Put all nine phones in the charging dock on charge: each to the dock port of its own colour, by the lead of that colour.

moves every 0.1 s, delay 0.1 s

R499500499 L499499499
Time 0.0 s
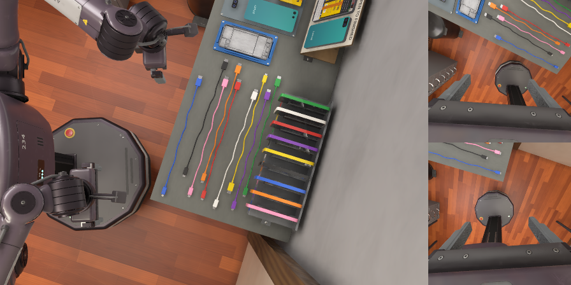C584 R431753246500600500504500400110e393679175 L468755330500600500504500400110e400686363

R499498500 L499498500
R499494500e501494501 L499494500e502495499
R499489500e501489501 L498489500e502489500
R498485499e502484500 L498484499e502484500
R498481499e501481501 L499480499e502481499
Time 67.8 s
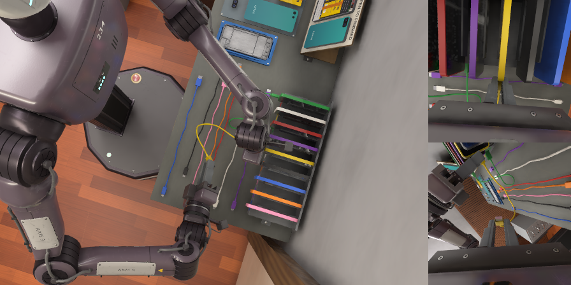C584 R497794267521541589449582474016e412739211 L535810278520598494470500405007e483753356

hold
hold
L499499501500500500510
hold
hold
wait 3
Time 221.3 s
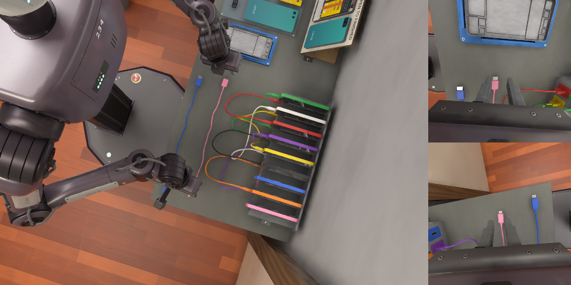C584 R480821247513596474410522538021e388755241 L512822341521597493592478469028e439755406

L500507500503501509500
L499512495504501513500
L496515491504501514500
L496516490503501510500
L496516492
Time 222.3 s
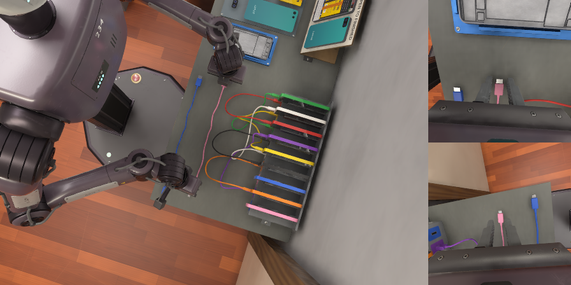C584 R480821247513596474410522538021e388755241 L511833337500600500594500467028e441762386

L499499500500500500472
L499499501
hold
hold
hold
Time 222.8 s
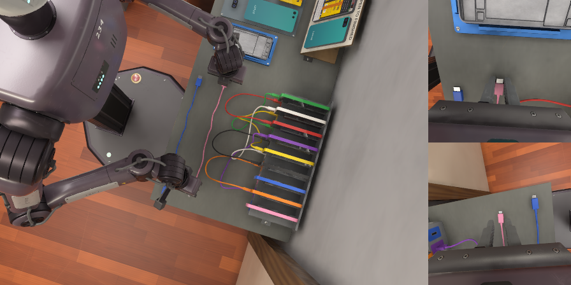C584 R480821247513596474410522538021e388755241 L511833337500600500594500466016e441762385

hold
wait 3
L500495500499500499500
L500491500498500497500
L500489499496501492500
L501488499492501486500
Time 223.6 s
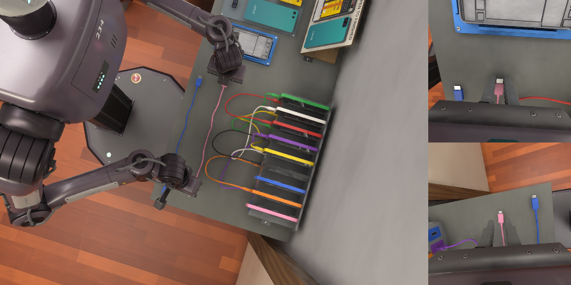C584 R480821247513596474410522538021e388755241 L511831337502600499594498467016e440762386

L501490498488502481500e504476567
L501492496486504478500e511466572
L501492495486504476500e513464560
L501491496485503475500
L501491497485503475500
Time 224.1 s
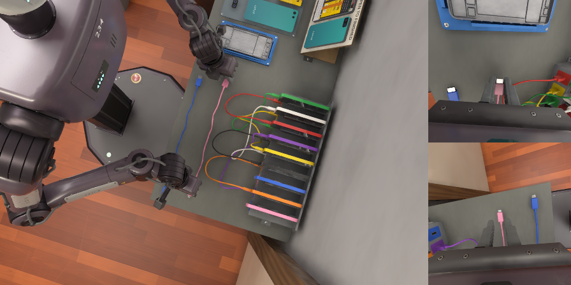C584 R480821248513596474410522538021e388755241 L512826335536591477585458467016e444748418

L501490497486503475500
L500488497487503474500
L498487498488504474500
L497486497489505474500
L496485496489505474500
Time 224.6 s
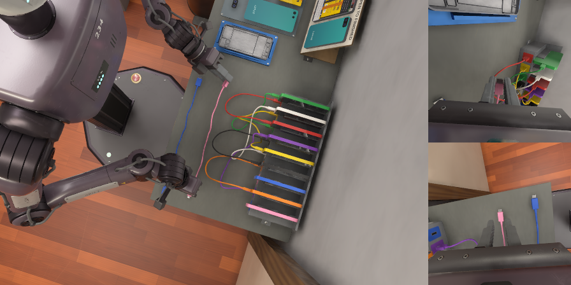C584 R480821247513596474410522538021e388755241 L512820333569556453553418479016e438742424

L495485497489505476500e495508491
L495485497491505477500e498509490
L496488498493504482500
L496492498495503489500
L497495499498501494500
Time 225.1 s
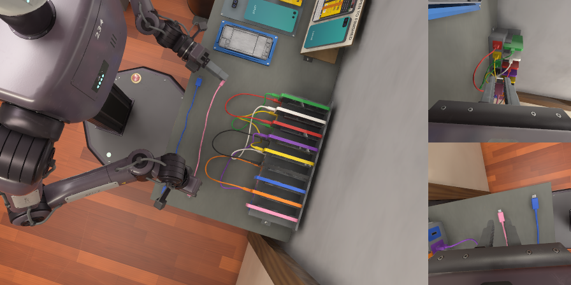C584 R480821247513596474410522538021e388755241 L510813332579514440512401493016e435746420

hold
hold
hold
hold
hold
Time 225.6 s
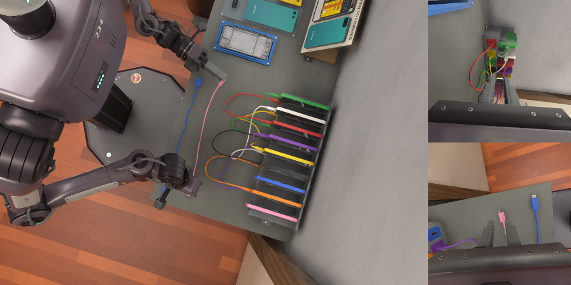C584 R480821247513596474410522538021e388755241 L510812332579509439507400494016e435747419

hold
hold
hold
hold
hold
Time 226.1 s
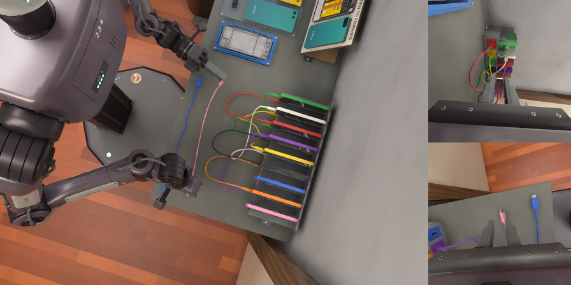C584 R480821247513596474410522538021e388755241 L510812332579509439507400494016e435747419

hold
hold
hold
hold
hold
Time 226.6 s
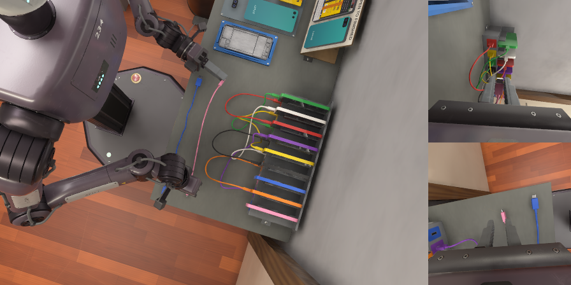C584 R480821247513596474410522538021e388755241 L510812332579509439507400494016e435747419

hold
R499500500
R499503500501497503500
R498506500501494507500
R498511500502492511500
R498516500503490513500
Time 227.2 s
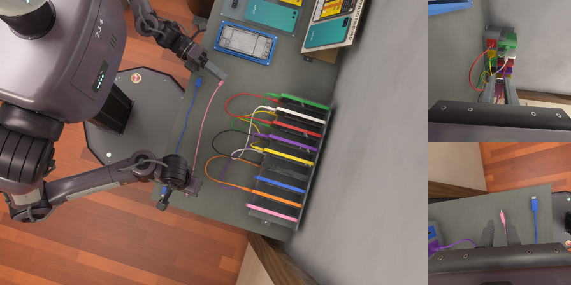C584 R480823247509597476408517534021e389756243 L510812332579509439507400494016e435747419

R498518500503491511500
R499517500501495507500
R498513500500498503500 L499499500
R499507499500499500479
hold
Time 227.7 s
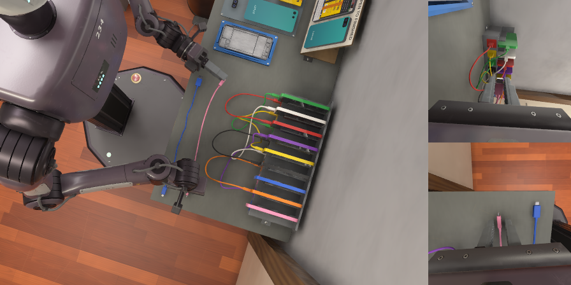C584 R479832247495598479403500523021e395760250 L510812332579509439507400494016e435747419

R499500500
hold
hold
hold
hold
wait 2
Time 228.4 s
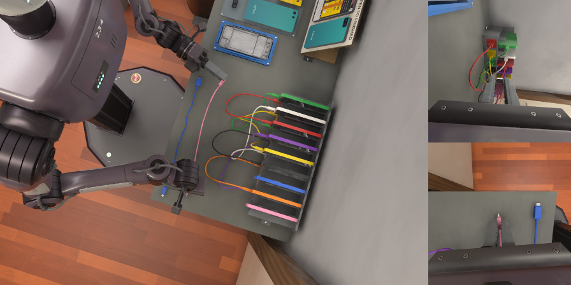C584 R479833247496598480403500522007e394760250 L510812332579509439507400494016e435747419

hold
R499500499
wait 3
R499494501 L499497491502505501500
R499485503500498500500 L499495480504510502500
R498472506500492500500 L500491467507517503500
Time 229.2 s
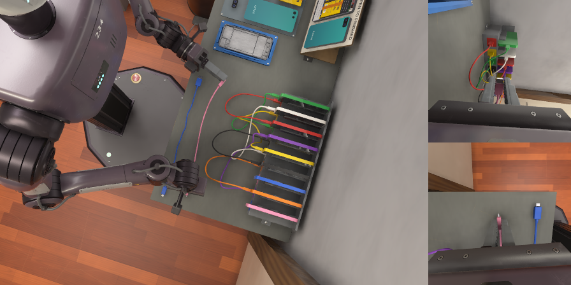C584 R479832247496598480403500522007e394760250 L510812330577510437507400493016e436746420

R497461508500485500500 L499488456510523503500
R497454510500478500500 L497486451512527504500
R499454509500474501500 L496486449512528504500
R508464503500472501500 L496486450512528504500e550497495
R518475496500470500500 L496486451512529504500
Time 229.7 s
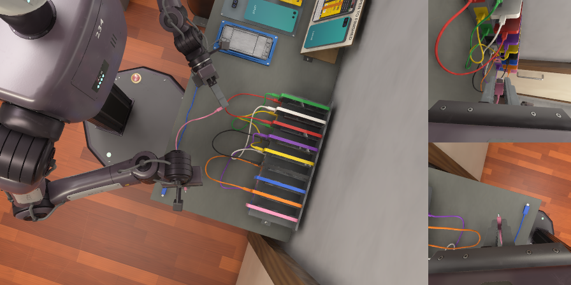C584 R479811252502598479400500490007e390757243 L509806306544527415505404472016e456743424

R525483492500470500500 L497486452513529504500
R529487490500470500500 L496485452513528504500
R531492488500470500500 L496485454513527504500
R530496488500469500500 L496486458512526504500
R530499489499469499500 L498488469509520503500
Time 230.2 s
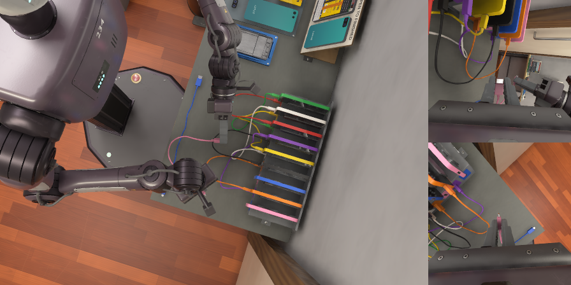C584 R493802247513598484422500437007e396761255 L507798280495549413491413451016e483745408

R529502490499470499500 L498491480506513502500
R526506491500474500500 L497495491503506501500
R524510493500479499500 L498498498501502500500
R520515494499487499500
R516519495499494500500
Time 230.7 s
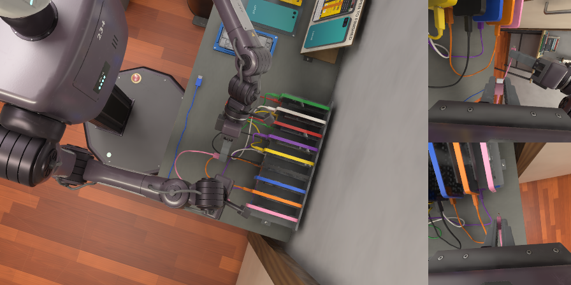C584 R509804241519598493464500407007e411764265 L507795270475558422482418445016e496744392

R512514495500498500500
R508507497
R503502499
L498499501
hold
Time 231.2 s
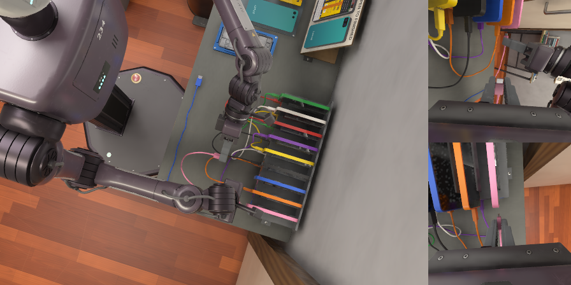C584 R515811239520598494469500405007e417764263 L507795270475558422482418445016e496744392

hold
hold
hold
L499500499
hold
hold
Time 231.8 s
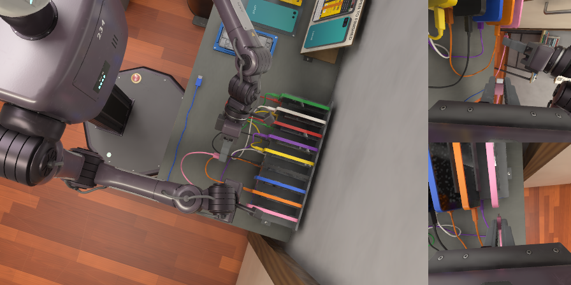C584 R515811239520598494469500405007e417764263 L507795270475557422482418445016e496744392

L499499500
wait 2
R502499500
R505499500500500499500
R507499499
R510499498
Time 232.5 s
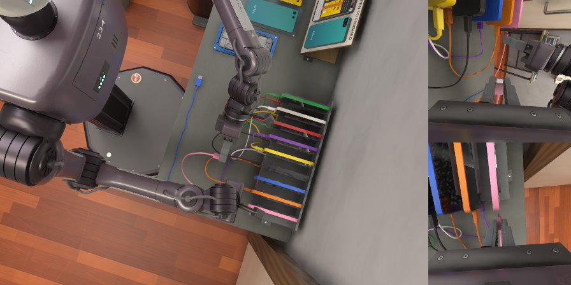C584 R517811239520598494469500405007e418764262 L507795269475558422482418445016e496744392

R512499497
R513499496499500499500
R515499495
R514499495
R513499495
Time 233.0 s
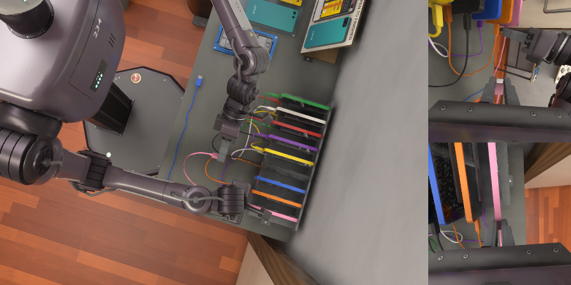C584 R520811238519598493469499405007e423763260 L506794270475557422482418445016e496744392

hold
hold
R512499496
R508499497
R504499498
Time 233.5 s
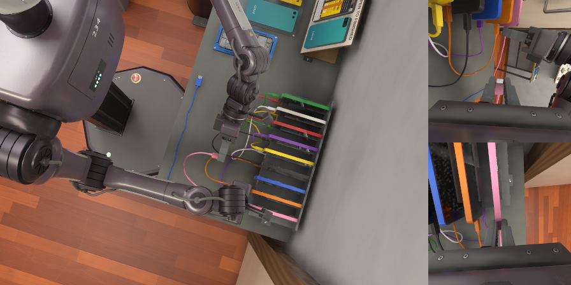C584 R520811238518598494469499405007e424763260 L506794270475557422482418445016e496744392

R502499499
R501499500
R501499500
R501499500500500498500
hold
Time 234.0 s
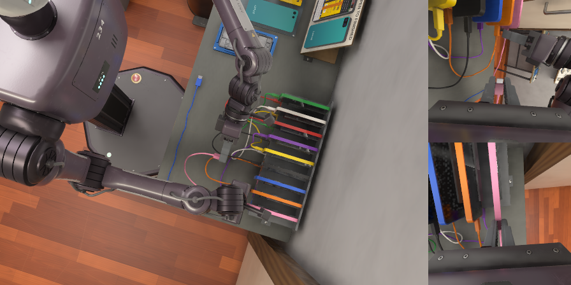C584 R520811238520598493469500405007e422763261 L507795269475557422482418445016e496744392

hold
R501499500500500499510
hold
hold
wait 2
R499499500
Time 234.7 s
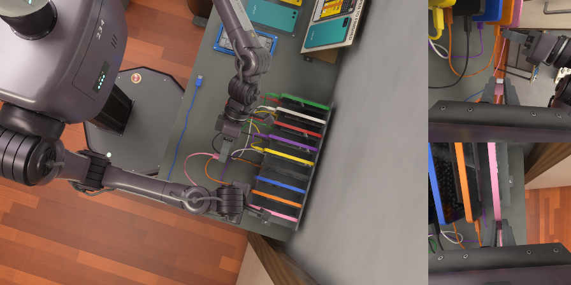C584 R521811238520598494469500405016e421763261 L506795269475558422482418445016e496744392

R498498500 L498499500
R497494500 L497499494
R495488501500500499500 L495499486
R489479501499501497500 L493499475
R485474499499503496500 L492499470e506502473
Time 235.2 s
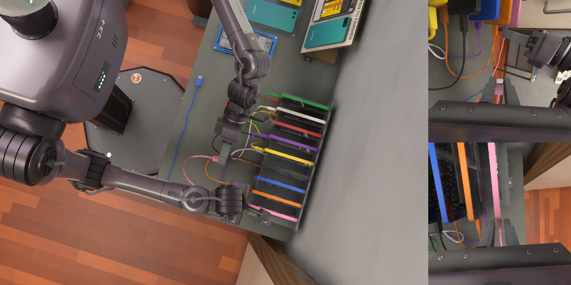C584 R520808238521597493469500405017e421763262 L506795266475557422482418445016e496745389

R489482499 L494499480
L498499494
Re508499498
hold
R490494498499503495506 L498500497
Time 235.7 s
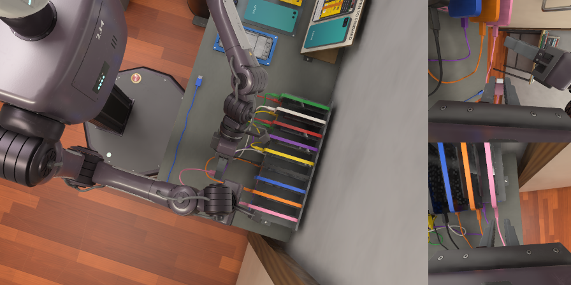C584 R516801238525597492467501406017e417764264 L503795258475558422482418445016e497745382

R472483492498509488500e460500499 L496500490
R459477489498513482500 L494498489
R457478491500513480500
R464483502504509480500e432480500
R476489517510502481500e453482525
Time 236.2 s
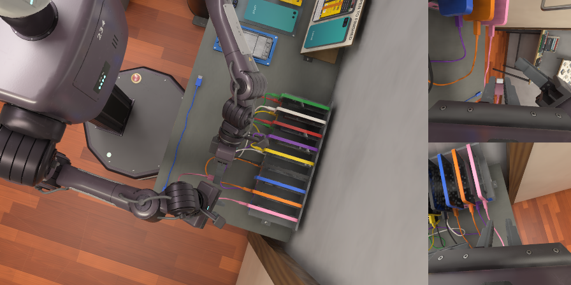C584 R501793234545588484452508413023e391761262 L502795254475558422482418445016e497746379

R485495529515496481500e473487542
R489499538519492482500e483489535
R493502539519491485500e489491520
R499506533516492488500
R507510523511495491500 L498500500
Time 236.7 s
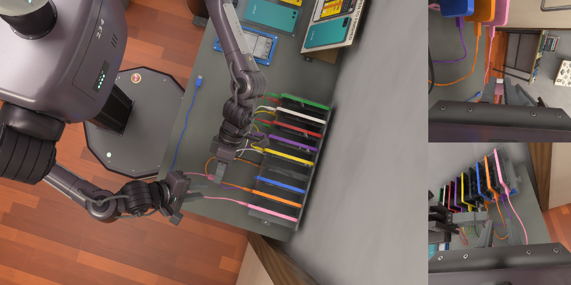C584 R493790250572569510466547418023e375752278 L503795255475557422482418445016e497745379

R513512515505497495500 L499500500
R514511508
R510507504
R504503502500500500477
hold
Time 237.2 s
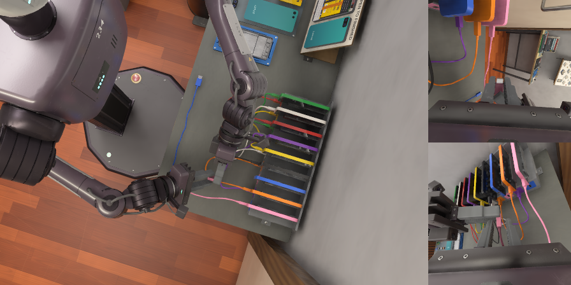C584 R499796257577561520475557422023e378754279 L503795254475558422482418445016e497745379

hold
hold
hold
hold
hold
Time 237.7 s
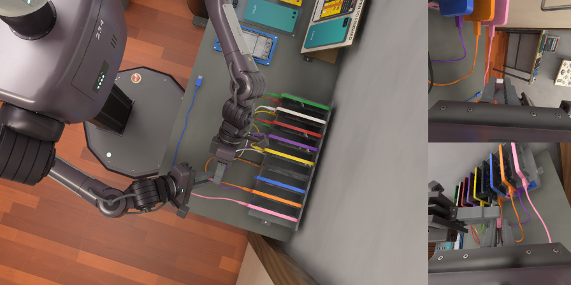C584 R499796257577560521475558422008e378754279 L503795254475558422482418445016e497745379

hold
hold
hold
L499499501500500500512
hold
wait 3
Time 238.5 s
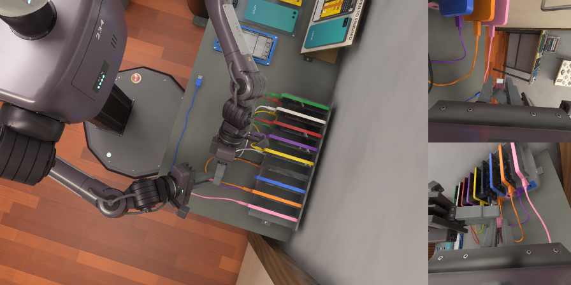C584 R499796257577561520475558422008e378754279 L503795254475558422482418445028e497745379

hold
L500498503
L501495508
R501500501498500502500 L503491516500498500500
R504502502495500505500 L504488525501495500500
R509504503491499509500 L502491532502489500500
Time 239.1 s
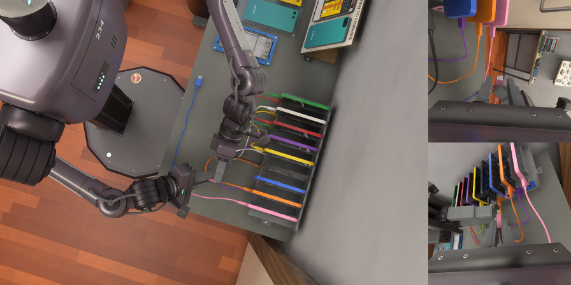C584 R499796257576562520475556421008e378754279 L504793258476558422483418445028e497745383

R514508504486499515500 L499500536503481500500
R518508504482499516500e519512473 L496506537504476500500
R520507505481498513500e517510448 L494508536505475500500
R521507505481498507500e522506430 L494508533505474499500
R523509504482499499500e530499424 L494509532505474499500
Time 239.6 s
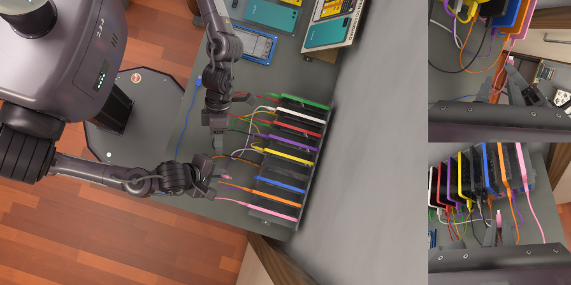C584 R508800259558581502467526409008e387759266 L503793277504563423505422437028e484746405

R523512502482499494500e537495437 L493510533505475500500e474497524
R519521500486499493500e533496466 L493510537505474500500e475496520
R513529501491500495500 L492511542506473501500e474498515
R508535502495500497500 L489513547506473504500e476499512
R505538502 L487514550507473507500e479499510
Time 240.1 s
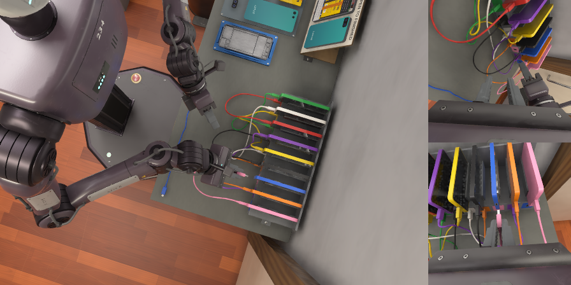C584 R520811259563575480469501405008e402758240 L500798297538571441537429440028e469744418

R504533500 L485515552507473510500e482498508
R506525498501500500500 L485516552507474511500e484496508
R506515498 L485517551507475512500e487495508
R505506498 L486518547508477513500e487495507
L490522533507483513500e476499504
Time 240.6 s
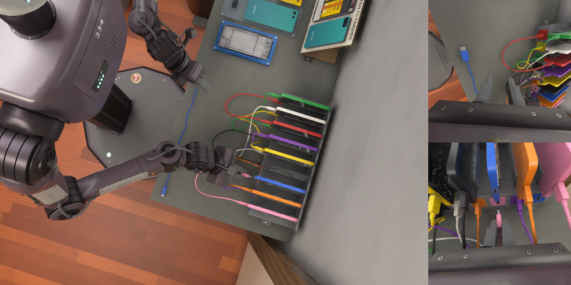C584 R523826259564574479469500405008e407760244 L492807326545585473575448460028e460742425

L494526518506490514500e459506497
L496525511506494514500e450512487
L497521507505498512500e452516477
R499500500 L498516503504500508500e464514476
L499507501502500504500e484507486
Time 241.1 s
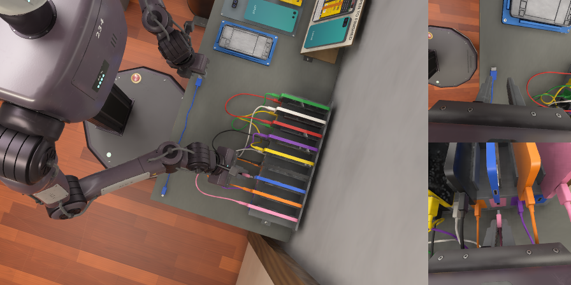C584 R524827259564574479469500405008e407761244 L489820337525597491592474471028e438745421

L500501500e497502496
Le500501500
hold
hold
hold
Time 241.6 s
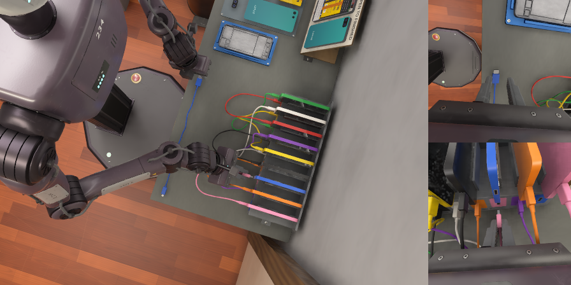C584 R524827259564574479469500405008e407761244 L489822338521598493593478470028e434747418

R498499499 L498499499
hold
hold
hold
R501499500
R504499499
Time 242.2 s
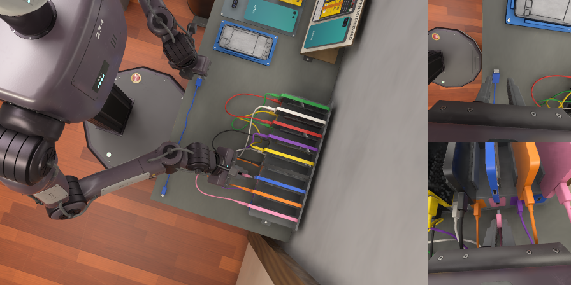C584 R524827259564574479469500405008e407760244 L489822338521598493593478470028e435747418

R508499498500500499500
R510499497
R511499496
R512499496
R513499496
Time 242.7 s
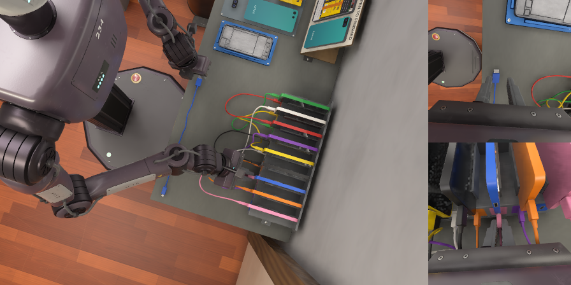C584 R529827257564574479469500405008e411761245 L489822338521598493593478470028e435747418

R518499494
R520499493
R517499494
hold
R516499494
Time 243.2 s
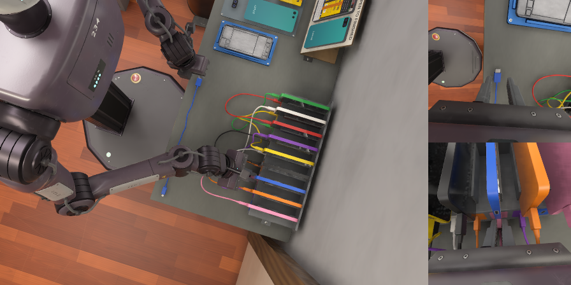C584 R531827257563575480469500405008e414761246 L488821338522597493593477470028e435747418

hold
R515499495
R509499496
R503499498
R500499500
R498499501
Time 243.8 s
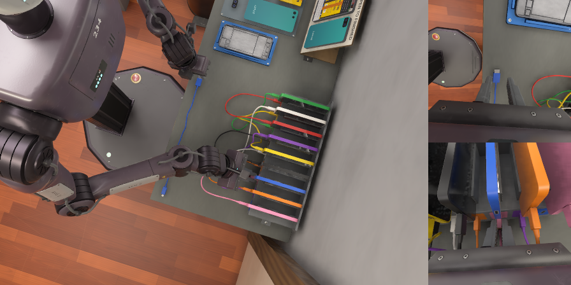C584 R531827257563575480469500405008e413761246 L489822338521597493593478470028e435747418

R498499501
hold
hold
hold
R497498501500500499510
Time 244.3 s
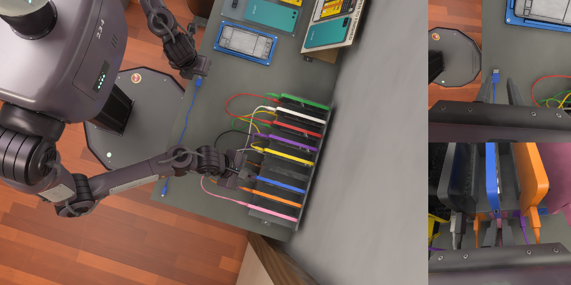C584 R531827257564574479469500405008e412761246 L489822338521598493593478470028e435747418

R497498501500500499509
hold
hold
hold
hold
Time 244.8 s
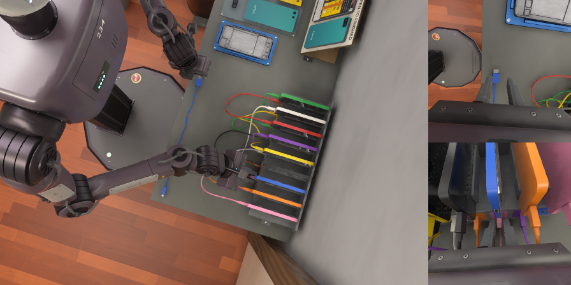C584 R530827257564574479469500405017e412761246 L489822338521598493593478470028e435747418

hold
R497496501 L501503499501500503500
R492490502 L501507500502500507500
R483480505 L499513500504501511500
R474472507 L498518500504501513500
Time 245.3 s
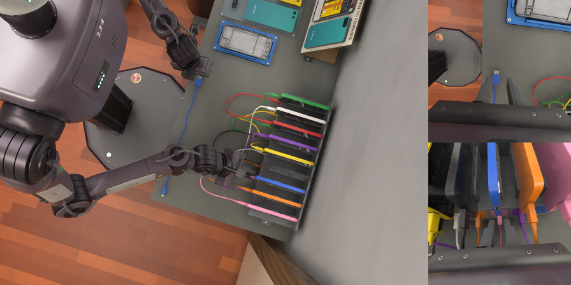C584 R529825258565574479469500405017e410761245 L490823338516599495594483470028e429750412

R468468507500502500500e477492486 L499518500503500510500
R465468506501504499504e477491485 L499516500502500506500
R461476502504510498500 L500511501501500503500
R458487496507516497500 L500506501500500501472
R456494490508521495500
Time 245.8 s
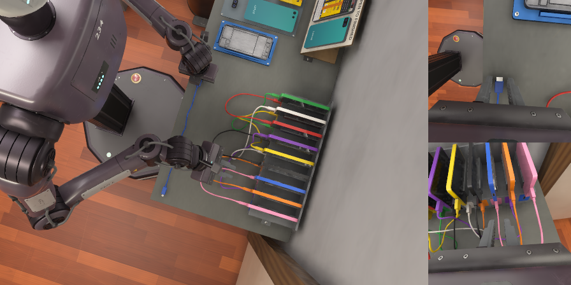C584 R511809261564573477462504408017e396757239 L489832338500600500595500469028e424756396

R454499487509525495500
R455501487511526495500 L499500500
R459501488512526495500
R464501489513525496500e479493509
R468502491514524497500e482493508
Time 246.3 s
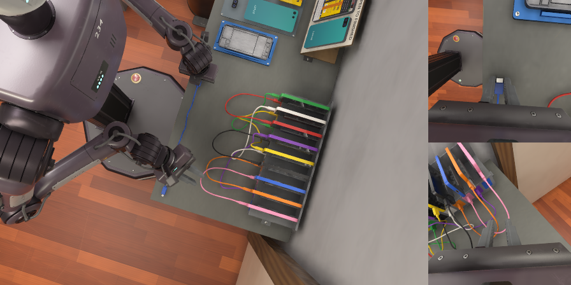C584 R487808255557574464428525436021e380753243 L489833338500600500595500469016e424756395

R470502492514524497500e482493509
R472501494515524497500e482491509
R472501494515524498500e482489508 L500496500500501499500
R472502494515523498500e481487506 L501492500499501497500
R472504494514523499500e482487504 L503488498495502492500
